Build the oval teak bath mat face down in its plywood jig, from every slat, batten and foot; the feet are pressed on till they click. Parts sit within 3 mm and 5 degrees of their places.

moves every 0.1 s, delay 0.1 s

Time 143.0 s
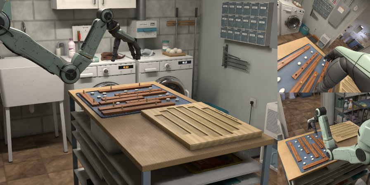C515 R483583725500600500585500553115t519487648i527625649m505626650r484626645e414595684

hold
B500500499
B500500495
B500500489
B500500484
B500500480
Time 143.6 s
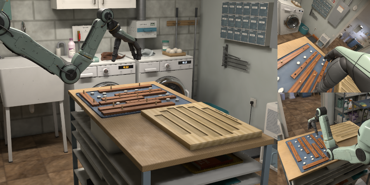C515 R484583723500600500585500552115t519487648i527625649m505626650r484626645e414595683

R500500499 B500500475
B500500470
B500500466
R501500499 B500500462
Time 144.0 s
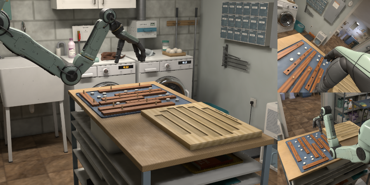C515 R490583710500600500589500545115t519487648i527625649m505626650r484626645e417595676

B500500457
B500500453
B500500450
B500500447
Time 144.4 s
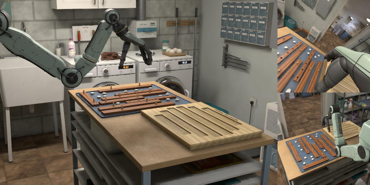C515 R497583688500600500594500533115t519487648i527625649m505626650r484626645e421595663

B500500444
B500500441
R500500499 B500500439
B500500437
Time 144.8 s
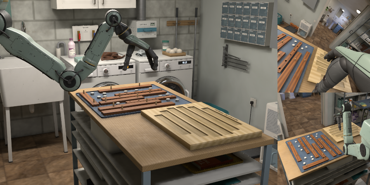C515 R503583657500600500599500516115t519487648i527625649m505626650r484626645e424595646

B500500435
B500500433
B500500432
B500500431
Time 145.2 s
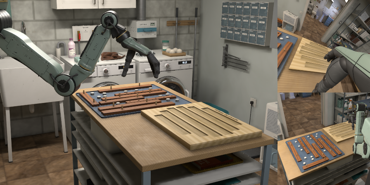C515 R503583620500600500600500496115t519487648i527625649m505626650r484626645e423595626

B500500431
B500500431
B500500432
B500500433
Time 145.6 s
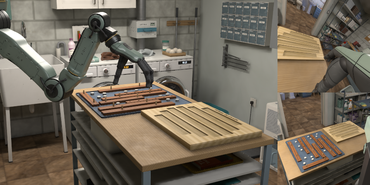C515 R494583583500600500597500475115t519487648i527625649m505626650r484626645e417595605

B500500434
B500500435
B500500437
B500500439
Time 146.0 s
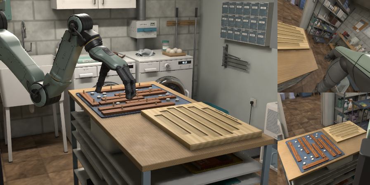C515 R478583549500600500589500455115t519487648i527625649m505626650r484626645e408595587

B500500442
B500500445
B500500448
B500500451
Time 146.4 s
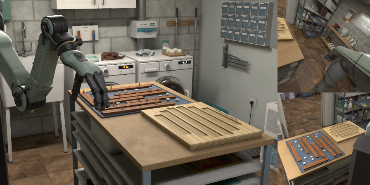C515 R459583522500600500580500440115t519487648i527625649m505626650r484626645e396595572

R500500501 B500500455
B500500459
B500500463
B500500467
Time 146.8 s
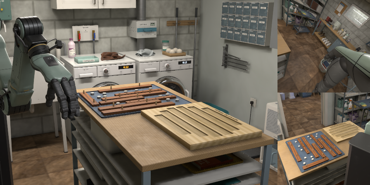C515 R441583505500600500570500429115t519487648i527625649m505626650r484626645e386595563

B500500472
R501499501 B500500477
B500500481
B500500486
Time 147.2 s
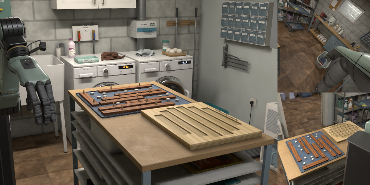C515 R428583495500600500564500423115t519487648i527625649m505626650r484626645e379595558

B500500491
hold
B506500499
B518500500
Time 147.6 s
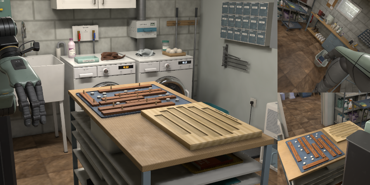C515 R423583492500600500561500421115t519487648i527625649m505626650r484626645e376595556

R502502499 B532500500
B542500500
B547500500
B547500500
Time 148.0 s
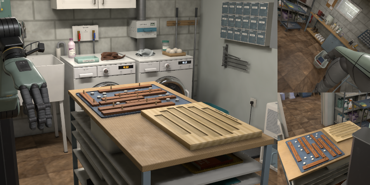C515 R431583482500600500561500421115t519487648i527625649m505626650r484626645e384595546

R499498501 B541500500
B532500500
B519500500
B507500501
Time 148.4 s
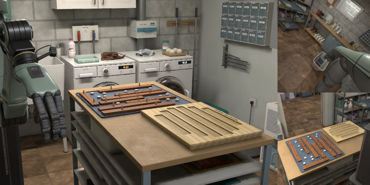C515 R443583467500600500561500421115t519487648i527625649m505626650r484626645e395595532

B501500505
B501500510
B503500516
B505500522
